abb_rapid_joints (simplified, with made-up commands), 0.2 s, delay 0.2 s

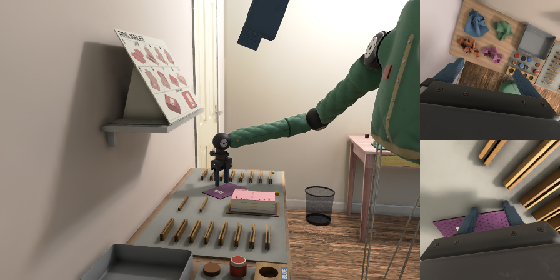R joints 19 55 -33 90 -123 82 58, 689 -547 22, 0 -1 -100, -63 -77 0, 56. L joints 33 111 -29 105 105 -69 7, 586 761 605, 36 2 -93, 4 -100 0, 110. Torso joints 870. Base. Camera 599 1050 573, 9 -97 -21, -100 -9 -1
T_ROB_R: MoveAbsJ [19.4,55.1,-33.0,90.3,-123.5,81.8,58.0], v10, fine, tool0;
T_ROB_R: g_MoveTo 56.5;
T_ROB_L: MoveAbsJ [33.1,110.7,-29.3,104.6,105.4,-69.5,6.8], v10, fine, tool0;
T_ROB_L: g_MoveTo 110.0;
Set_torso [869.9];
Set_base [0.0,0.0,0.0];

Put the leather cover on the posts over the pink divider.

T_ROB_R: MoveAbsJ [12.7,57.2,-29.3,96.6,-123.8,81.2,75.2], v150, fine, tool0;
T_ROB_L: MoveAbsJ [33.0,110.6,-29.2,104.5,105.3,-69.5,6.9], v10, fine, tool0;
